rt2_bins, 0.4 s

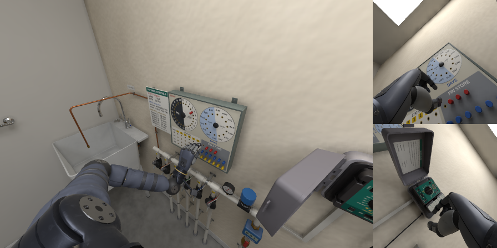R 384 -310 1083, 94 -13 -32, 35 32 88, 11, tips 15 28 125, 16 64 125, 6 44 75, -10 40 66, -21 39 60. L 553 308 1118, 100 -1 0, 0 -1 -100, 10, tips 15 -29 124, 15 -65 125, 7 -43 74, -10 -40 66, -21 -39 60. Base. Head 38 30. Camera 120 56 1551, 68 53 -51, 62 -78 0

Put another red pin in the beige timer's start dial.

0 128 128 128 128 128 128 227 128 128 128 128 128 128 128 128 128 128 128 128 128 128 128 137 117 112 128 128 128 227 128 128 128 128 128 128 128 128 128 128 128 128 128 128 128 128 128 128 128 128
